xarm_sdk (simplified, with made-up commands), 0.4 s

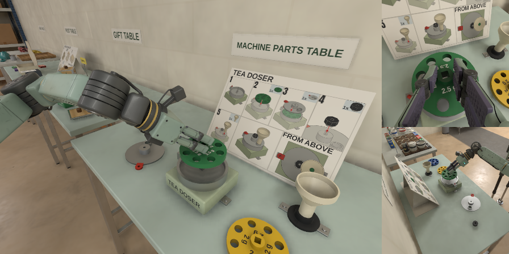R 753 -174 160, 75 -24 -62, -30 -95 0, 27. Camera 454 -448 425, 61 63 -49, 71 -70 -1
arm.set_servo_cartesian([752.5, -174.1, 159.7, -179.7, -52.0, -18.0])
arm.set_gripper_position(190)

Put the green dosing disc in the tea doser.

arm.set_servo_cartesian([751.9, -172.8, 154.6, -179.7, -52.0, -17.5])
arm.set_gripper_position(115)
